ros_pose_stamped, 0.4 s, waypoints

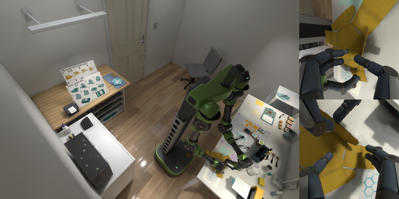R 457 16 788, 46 30 -84, 75 -63 19, 80, tips 0 -49 145, 12 48 147, -12 48 147. L 466 80 825, -60 -8 -80, 79 11 -60, 20, tips 0 19 130, 12 -18 130, -12 -18 131. Base. Camera 182 -910 2278, -44 48 -76, 65 75 10
right_pose: {position: {x: 0.4565, y: 0.0165, z: 0.7881}, orientation: {x: -0.857, y: -0.430, z: -0.283, w: 0.031}}
right_gripper: {position: 0.0796}
right_thumb: {thumb_x: 0.0000, thumb_y: -0.0492, thumb_z: 0.1455}
right_index: {index_x: 0.0115, index_y: 0.0475, index_z: 0.1469}
right_middle: {middle_x: -0.0115, middle_y: 0.0475, middle_z: 0.1469}
left_pose: {position: {x: 0.4662, y: 0.0805, z: 0.8249}, orientation: {x: -0.623, y: -0.714, z: 0.239, w: 0.211}}
left_gripper: {position: 0.0200}
left_thumb: {thumb_x: 0.0000, thumb_y: 0.0192, thumb_z: 0.1298}
left_index: {index_x: 0.0115, index_y: -0.0178, index_z: 0.1301}
left_middle: {middle_x: -0.0115, middle_y: -0.0179, middle_z: 0.1310}
base: {forward: 0.0000, left: 0.0000, turn_left: 0.000}

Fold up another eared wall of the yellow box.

right_pose: {position: {x: 0.4562, y: 0.0161, z: 0.7830}, orientation: {x: -0.856, y: -0.430, z: -0.285, w: 0.021}}
right_gripper: {position: 0.0811}
right_thumb: {thumb_x: 0.0000, thumb_y: -0.0507, thumb_z: 0.1456}
right_index: {index_x: 0.0115, index_y: 0.0485, index_z: 0.1468}
right_middle: {middle_x: -0.0115, middle_y: 0.0485, middle_z: 0.1468}
left_pose: {position: {x: 0.4538, y: 0.0897, z: 0.8296}, orientation: {x: -0.527, y: -0.786, z: 0.265, w: 0.187}}
left_gripper: {position: 0.0201}
left_thumb: {thumb_x: 0.0000, thumb_y: 0.0191, thumb_z: 0.1299}
left_index: {index_x: 0.0115, index_y: -0.0179, index_z: 0.1300}
left_middle: {middle_x: -0.0115, middle_y: -0.0178, middle_z: 0.1311}
base: {forward: 0.0002, left: 0.0001, turn_left: 0.000}
